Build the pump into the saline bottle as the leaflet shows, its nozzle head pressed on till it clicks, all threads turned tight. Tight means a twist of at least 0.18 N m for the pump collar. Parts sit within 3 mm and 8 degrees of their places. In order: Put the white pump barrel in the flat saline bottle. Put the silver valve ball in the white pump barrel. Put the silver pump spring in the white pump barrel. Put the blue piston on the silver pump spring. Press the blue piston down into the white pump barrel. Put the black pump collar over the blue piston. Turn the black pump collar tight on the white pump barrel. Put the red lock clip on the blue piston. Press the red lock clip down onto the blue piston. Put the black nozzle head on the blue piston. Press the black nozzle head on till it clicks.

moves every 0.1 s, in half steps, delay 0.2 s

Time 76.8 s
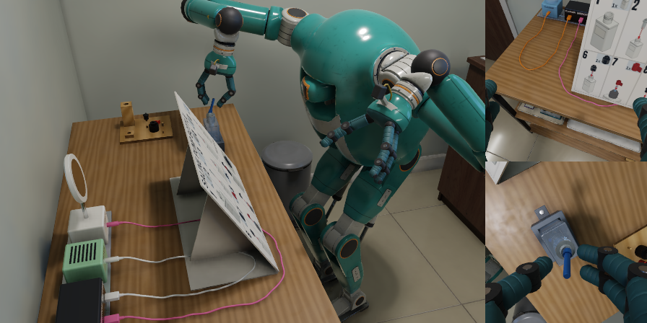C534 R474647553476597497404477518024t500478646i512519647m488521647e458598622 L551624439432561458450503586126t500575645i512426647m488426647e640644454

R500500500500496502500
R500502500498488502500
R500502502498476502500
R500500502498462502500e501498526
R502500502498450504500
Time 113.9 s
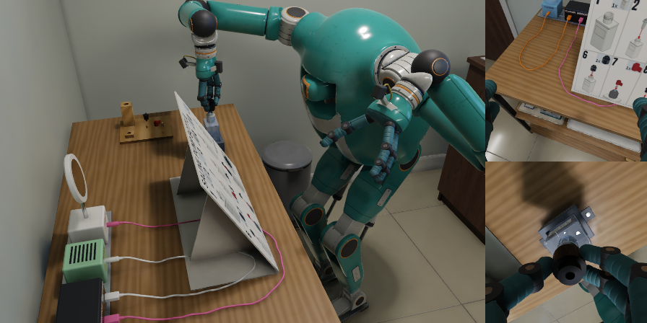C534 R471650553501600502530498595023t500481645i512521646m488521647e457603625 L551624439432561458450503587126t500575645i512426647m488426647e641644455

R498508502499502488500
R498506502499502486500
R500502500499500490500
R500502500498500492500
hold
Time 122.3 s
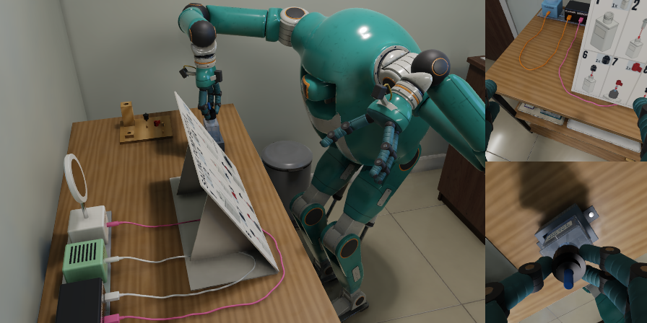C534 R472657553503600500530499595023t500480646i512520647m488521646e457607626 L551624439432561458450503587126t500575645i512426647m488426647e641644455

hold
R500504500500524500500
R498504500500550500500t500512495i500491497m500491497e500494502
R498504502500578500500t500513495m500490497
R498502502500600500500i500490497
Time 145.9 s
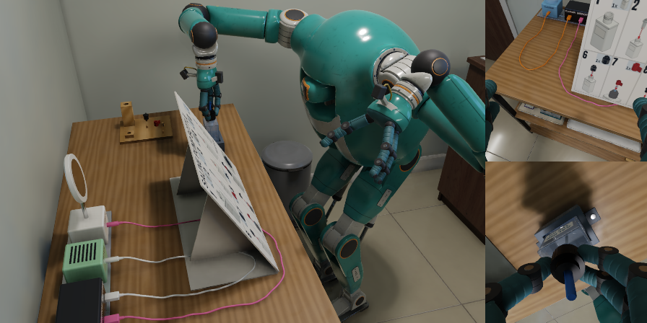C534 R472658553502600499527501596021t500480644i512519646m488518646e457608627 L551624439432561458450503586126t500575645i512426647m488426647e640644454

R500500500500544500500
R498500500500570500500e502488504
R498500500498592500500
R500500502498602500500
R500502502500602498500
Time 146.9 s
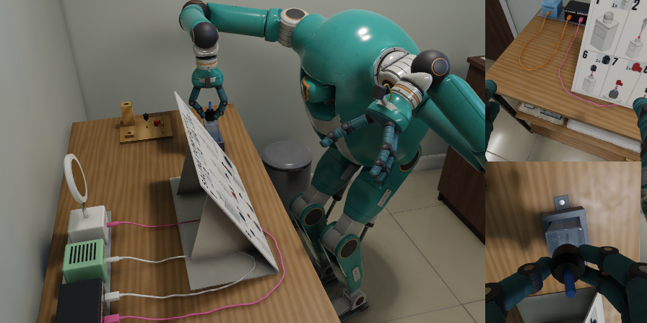C534 R471659554500600499600500501021t500480645i512519646m488518646e457604628 L550624439432561458450503587126t500575645i512426647m488426647e640644454

R500500502500602500500
R502500502500604500500e502486498
R502500502500602500500
R502500502498602498500
R502502500498604498500
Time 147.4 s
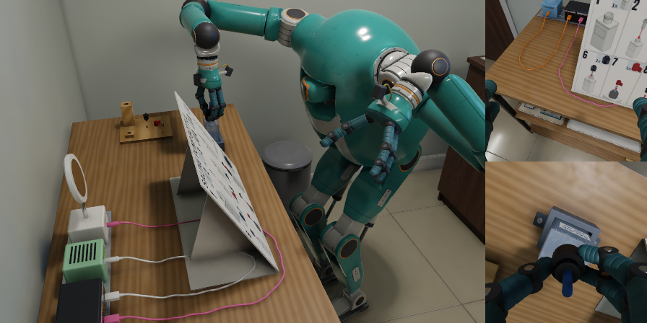C534 R471659554498600500558501418021t500480645i512519646m488518646e457602627 L550624439432561458450503586126t500575645i512426647m488426647e640644454

R500500500500604500500e502486494
R500500500500602500500
R502500500500604498500
R502500500500602498500
R502500498500602498500
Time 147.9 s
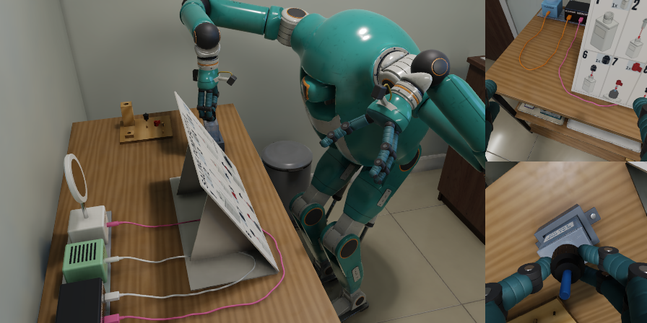C534 R472659554498600501465500406021t500480645i512519646m488518646e458600627 L551624439432561458450503587126t500575645i512426647m488426647e640644454

R502500498500600498500e502486496
R500500500500582500500
R500498500500558500500
R500500500500532498500
hold
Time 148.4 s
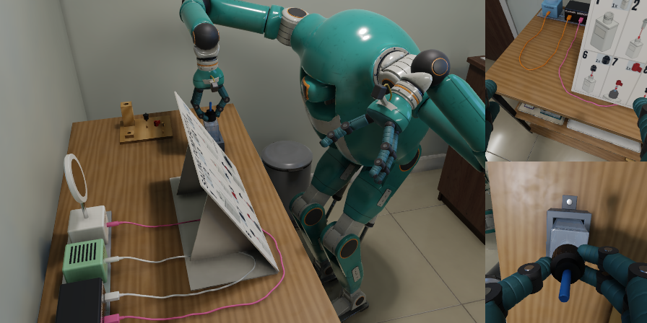C534 R472659554500600502405500470021t500480645i512519646m488518646e458597627 L550624439432561458450503586126t500575645i512426647m488426647e640644454

hold
hold
hold
hold
R502500500500518500500
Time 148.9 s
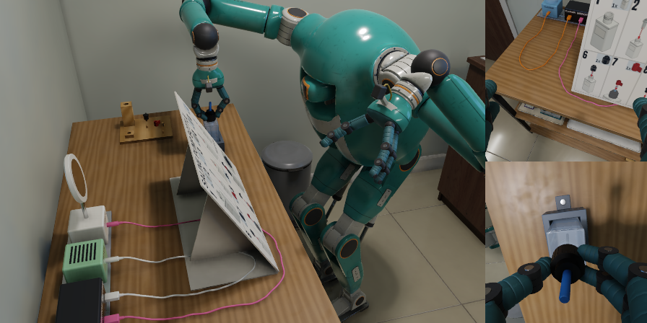C534 R472659554501600502401501483021t500480645i512519646m488518646e458597627 L550624439432561458450503587126t500575645i512426647m488426647e640644454

R502500500500536500500
R500500500500544500500
R500500500500542500500
R500500498500526498500i500474488
hold
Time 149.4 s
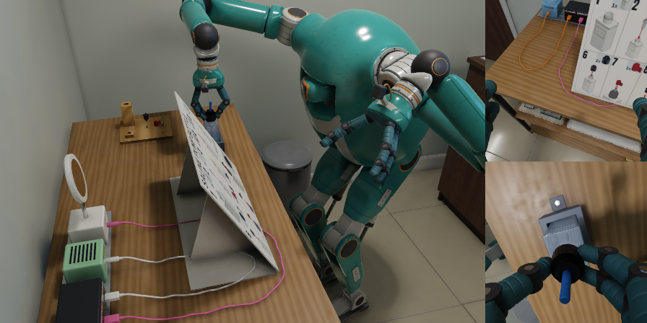C534 R472659554501600501400501501021t500480645i512519646m488518646e458597627 L550624439432561458450503586126t500575645i512426647m488426647e640644454

hold
hold
R500500500500518500500
R500500500500536500500
R500498500500542500500e502492504
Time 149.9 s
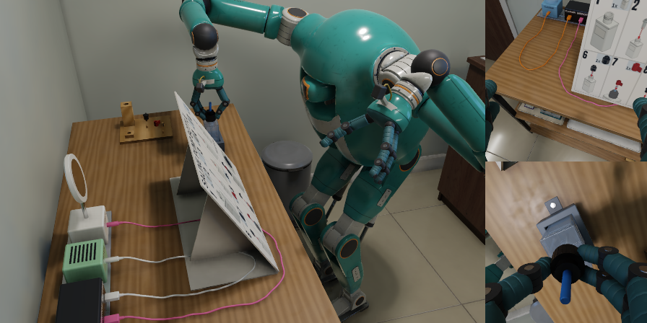C534 R472659554501600502401501517021t500480645i512519646m488518646e458597626 L550624439432561458450503586126t500575645i512426647m488426647e640644454

R500498500498540500500
R500500500500526500500
hold
hold
R500500500498518500500
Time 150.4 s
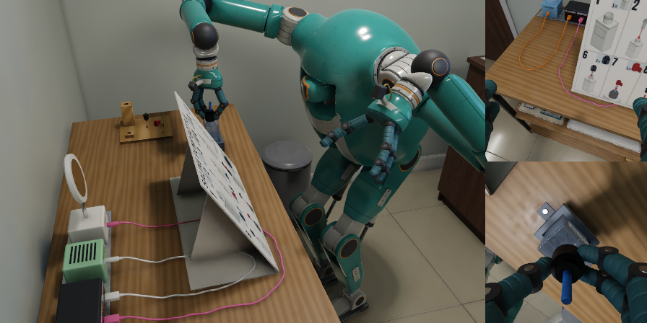C534 R472659554501600501411501546021t500480645i512519646m488518646e459596627 L550624439432561458450503586126t500575645i512426647m488426647e640644455

R500500500498536500500
R500500500500544498500
R500500498500542498500
R500500498500526500500
R502500500500510500500e502492502
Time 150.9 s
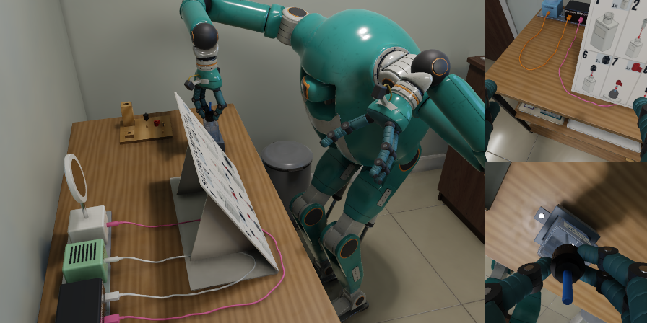C534 R472659554501600500421501562021t500480645i512518646m488518646e459596627 L551624439432561458450503586126t500575645i512426647m488426647e640644455

Rt500530485i500477489m500473488
hold
hold
Rt500524490i500482493m500479492
Rt500508497i500494498m500493498
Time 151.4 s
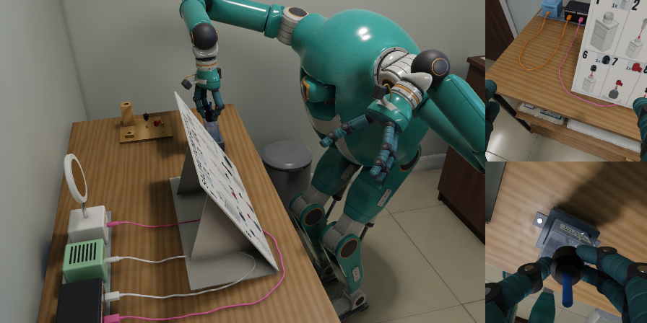C534 R472659553502600500432501573020t500480645i512517646m488519647e459595627 L550624439432561458450503586126t500575645i512426647m488426647e640644454

Rt500499500i500501500m500501500
Rt500498500i500502500m500502500
Rt500497500i500503500m500503500
Rt500497500i500504500m500503500
Rt500494500i500508500m500507500
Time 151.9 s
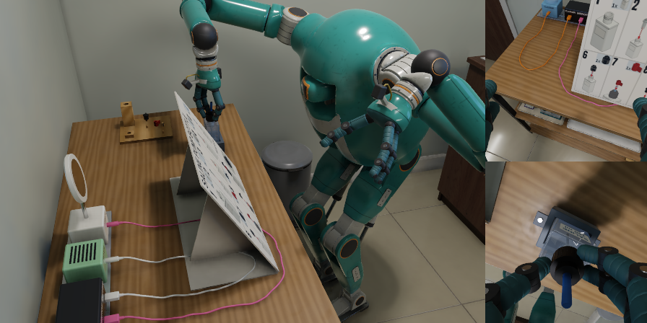C534 R472659553502600500432501573025t500478645i512519646m488521647e459595627 L551624439432561458450503587126t500575645i512426647m488426647e640644454

Rm500505499
Rt500497500
Ri500502501m500501500
R500500500500496500500
R500500500500478500500
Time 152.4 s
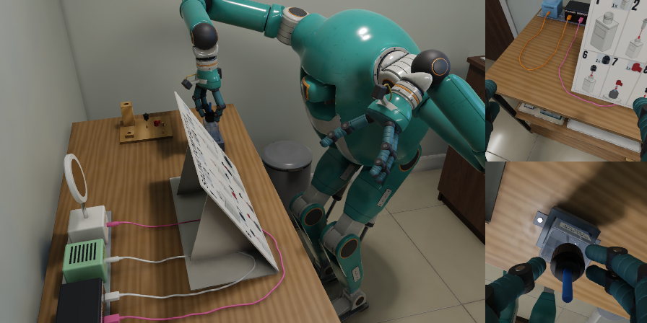C534 R472659553502600500432501574038t500472645i512527646m488527646e459595627 L551624439432561458450503587126t500575645i512426647m488426647e640644454

R500500500500456500500
R500500500500428502500
R500500502500406502500
R500500502502400502500e500504498
R500500502502398500500
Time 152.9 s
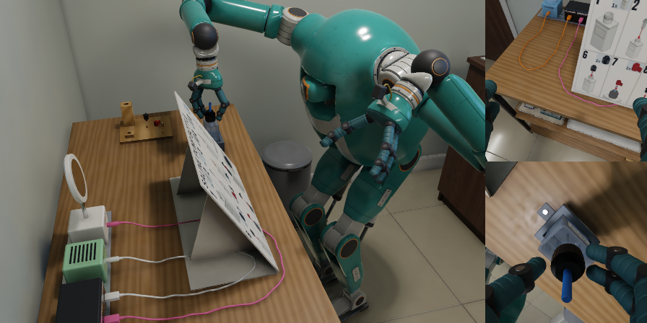C534 R472659553501600501408501539038t500472645i512527647m488527647e459596627 L551624439432561458450503587126t500575645i512426647m488426647e640644454

R502500500500396500500
R500500502500400500500
R500500502500418502500
R500500500500442502500e500500498
R500502500500468500500
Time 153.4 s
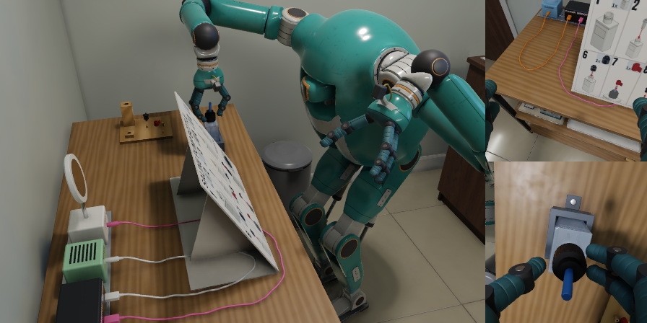C534 R472659554500600502414501448038t500472645i512527647m488527647e458599627 L550624439432561458450503587126t500575645i512426647m488426647e640644454

R500500500
hold
hold
Rt500503501i500495500m500495500
Rt500504501
Rt500504500i500494500m500495500
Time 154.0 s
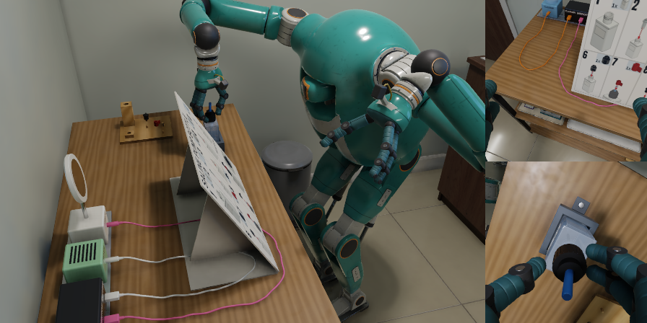C534 R472659554500600501427501432038t500472645i512527647m488527647e458599627 L550624439432561458450503586126t500575645i512426647m488426647e640644454

Rt500506500i500494500m500495500
Rt500506500i500494500m500495500
Ri500494500m500495500
Rt500500499i500499500m500498500
Rt500513495i500489496m500490497
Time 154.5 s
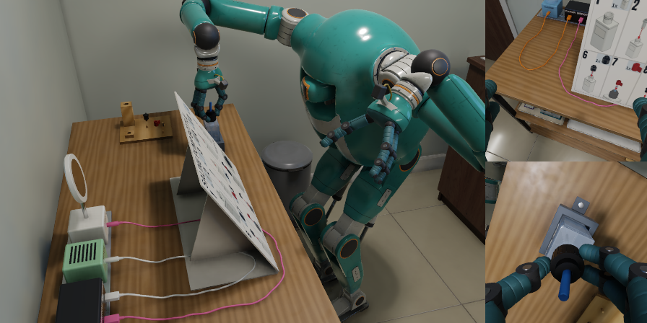C534 R472659554500600501426501432025t500478646i512520647m488520647e458599627 L551624439432561458450503587126t500575645i512426647m488426647e640644454

Rt500525488i500480491m500481492
Rt500534482i500473487m500474488
Ri500474488
hold
hold
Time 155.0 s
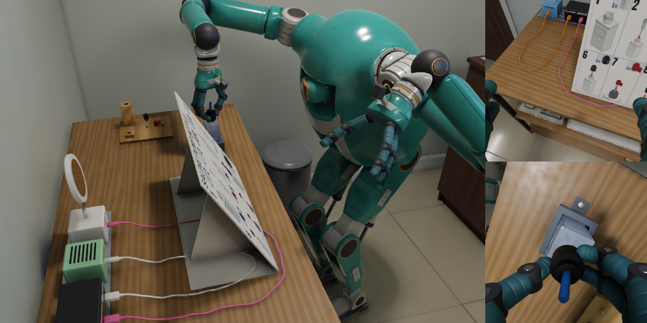C534 R472659554500600501426500432021t500480645i512518646m488518646e458599627 L550624439432561458450503587126t500575645i512426647m488426647e640644454

hold
R500500500500502500500
R500500500500512500500
R500500500500522500500
R500500500500526498500
R502500500500526498500
R502500500502518500500
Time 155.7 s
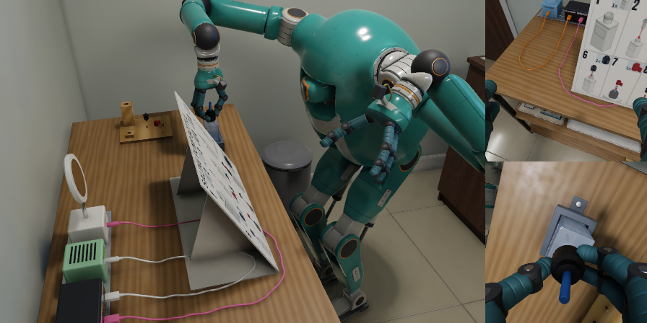C534 R472659554499600501421500439021t500480645i512518646m488519646e458599627 L550624439432561458450503586126t500575645i512426647m488426647e640644454

hold
R500500500500502500500
hold
hold
R502500500500520498500
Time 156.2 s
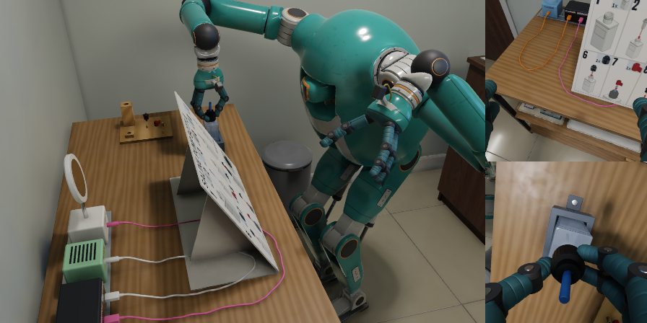C534 R472659554500600501414500449021t500480645i512518646m488518646e458599627 L550624439432561458450503586126t500575645i512426647m488426647e640644454

R502500500500538498500
R502500500500546500500
R502500500500544500500e500490498
R500500500500530498500
Rt500531484i500477490m500473488
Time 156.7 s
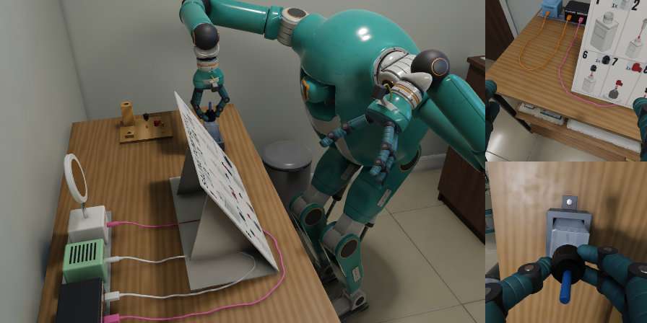C534 R472659554500600501405500467021t500481644i512518646m488519646e458599627 L550624439432561458450503586126t500575645i512426647m488426647e640644454

R500500502502504500500
hold
hold
Rt500524489i500483493m500479491
Rt500508497i500494498m500492498
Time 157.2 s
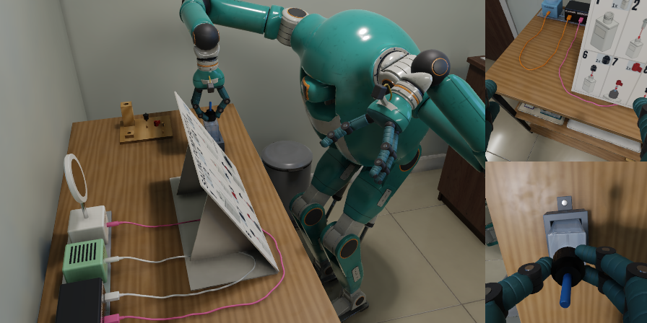C534 R472659554500600501402501479020t500481644i512516646m488520646e458598626 L551624439432561458450503586126t500575645i512426647m488426647e640644454

Rt500499500i500501500m500501500
Rt500498500i500502500m500502500
Rt500497500i500503500m500503500
Rt500496500i500504500m500503500
Rt500491500i500511500m500507500
Rt500494501
Rm500504500
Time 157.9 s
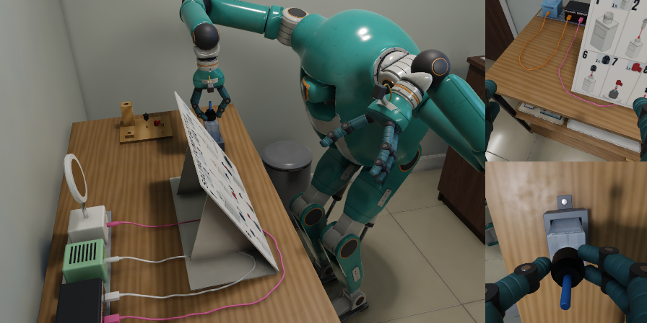C534 R472659554500600502402501480026t500477645i512519646m488523647e458598626 L550624439432561458450503587126t500575645i512426647m488426647e640644454

Ri500503501
R500498500t500499500
R500492500
R500482500
R500468500
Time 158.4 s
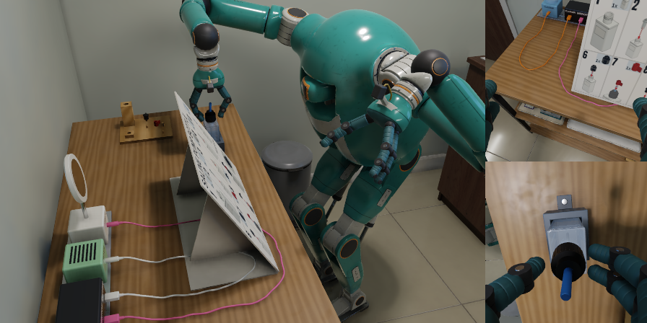C534 R472659554500600502402501480041t500471646i512529647m488529647e458598626 L550624439432561458450503587126t500575645i512426647m488426647e640644454

R498454502500496500500
R490444507498486500500
R477442515498474500500
R459454528500460500500
R440472541500446500500
